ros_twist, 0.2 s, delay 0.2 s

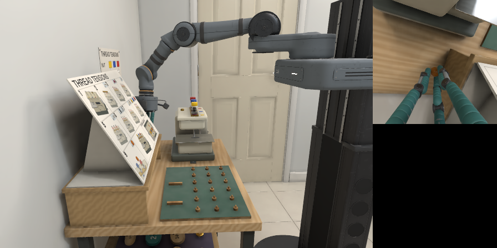R 661 -175 61, 5 18 -98, -83 56 6, 23. Base. Camera 499 831 413, -2 -96 -26, -100 3 -2

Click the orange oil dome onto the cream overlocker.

twist: {linear: {x: -0.061, y: -0.064, z: 0.213}, angular: {x: 0.00, y: 0.01, z: 0.12}}
gripper: {position: 0.013}
cmd_vel: {linear: {x: 0.000, y: 0.000}, angular: {z: 0.00}}
